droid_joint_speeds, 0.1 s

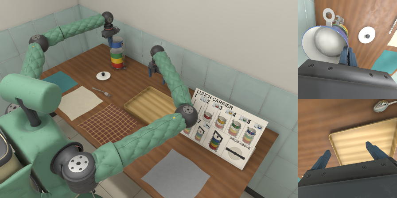R joints 90 18 -81 80 88 -99 61, 878 41 949, 0 0 -100, 0 -100 0, 110. L joints 108 52 -103 70 100 -94 -74, 915 545 1013, 0 0 -100, -100 0 0, 4. Torso joints 531. Base. Camera -102 -771 1931, 55 49 -68, 67 -75 -1

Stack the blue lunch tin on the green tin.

[0.00, 0.00, 0.00, 0.00, 0.00, 0.00, 0.00, 0.00, -0.03, 0.02, 0.02, 0.02, 0.01, 0.04, 0.05, 1.00, -0.001, 0.000, 0.000, 0.00]
